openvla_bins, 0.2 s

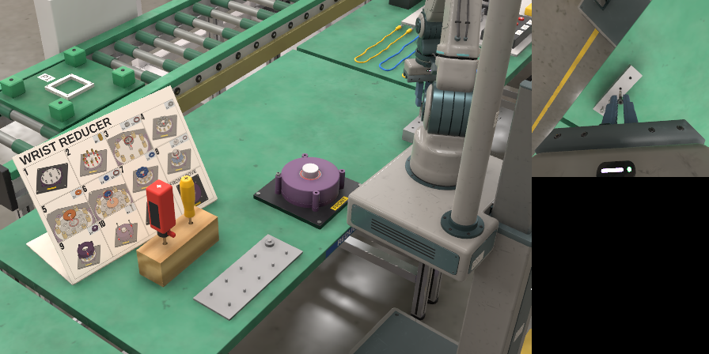R 424 -206 2051, 0 81 59, -99 9 -11, 10. Base. Camera 1152, 0 -81 -59

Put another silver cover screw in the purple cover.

128 115 118 128 128 128 0 128 128 128
